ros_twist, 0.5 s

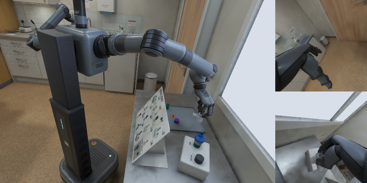R 255 -730 1046, -1 0 -100, -53 -85 1, 20, tips 16 28 123, 25 63 124, 6 67 125, -13 42 57. L 343 493 1264, 0 0 -100, -100 0 0, 96, tips 17 13 122, 29 -106 123, 6 -107 125, -18 -107 121. Base. Camera -500 -783 1526, 72 47 -50, 59 -81 8

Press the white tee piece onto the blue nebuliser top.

right_twist: {linear: {x: -0.153, y: -0.072, z: 0.020}, angular: {x: 0.00, y: 0.00, z: 0.00}}
right_gripper: {position: 0.006}
right_thumb: {thumb_x: 0.000, thumb_y: 0.000, thumb_z: 0.000}
right_index: {index_x: 0.000, index_y: 0.000, index_z: 0.000}
right_middle: {middle_x: 0.000, middle_y: 0.000, middle_z: 0.000}
right_ring: {ring_x: 0.000, ring_y: 0.000, ring_z: 0.000}
left_twist: {linear: {x: 0.000, y: -0.001, z: 0.000}, angular: {x: 0.00, y: 0.00, z: 0.00}}
left_gripper: {position: 0.096}
left_thumb: {thumb_x: 0.000, thumb_y: 0.000, thumb_z: 0.000}
left_index: {index_x: 0.000, index_y: 0.000, index_z: 0.000}
left_middle: {middle_x: 0.000, middle_y: 0.000, middle_z: 0.000}
left_ring: {ring_x: 0.000, ring_y: 0.000, ring_z: 0.000}
cmd_vel: {linear: {x: 0.000, y: 0.000}, angular: {z: 0.000}}
